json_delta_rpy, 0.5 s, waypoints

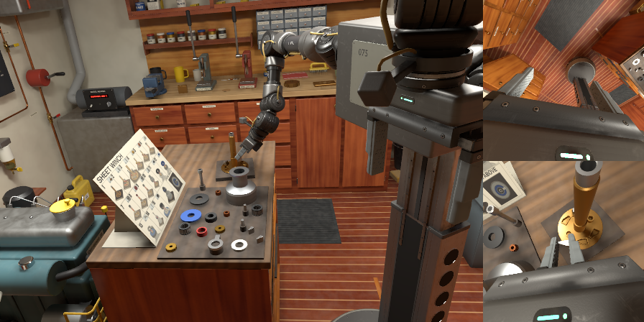R 288 -617 105, 45 -46 -77, -71 -70 0, 20. L 466 429 543, 0 0 -100, 0 -100 0, 110. Base. Camera 772 694 771, -31 -84 -44, -92 39 -9

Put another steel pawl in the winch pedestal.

{"right": {"position": {"x": -26.0, "y": -31.3, "z": -36.9}, "rotation": {"roll": 0.0, "pitch": 0.1, "yaw": -0.7}, "grip": 0.11}, "left": {"position": {"x": 0.7, "y": -0.2, "z": -0.2}}, "base": {"forward": -0.1, "left": 0.0, "turn_left": 0.0}}
